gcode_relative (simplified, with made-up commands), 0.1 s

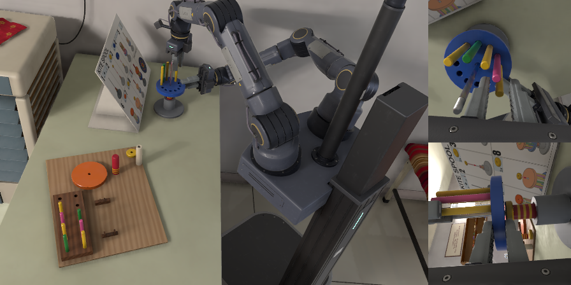R 577 110 111, 18 98 0, 0 0 -100, 14. L 602 130 190, -1 0 -100, 38 -92 0, 24. Base. Camera -441 1001 1100, 49 -54 -69, -64 -75 14

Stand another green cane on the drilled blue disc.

T1 G91 G1 X0.0 Y0.0 Z0.0 A0.0 B0.0 C0.0 S0.2
T2 G91 G1 X0.2 Y-0.2 Z6.0
